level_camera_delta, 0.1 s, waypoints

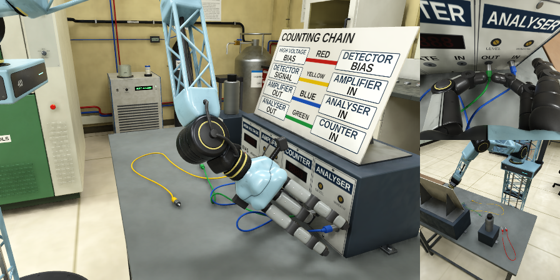R 203 364 558, 79 62 5, 18 -15 -97, 6, tips 0 -17 158, 30 96 176, 0 12 161, -30 95 176. Camera 418, 0 33 94, 100 0 0

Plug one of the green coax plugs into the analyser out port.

R505500499500500500495t500515490i500499500m500478486r500501500
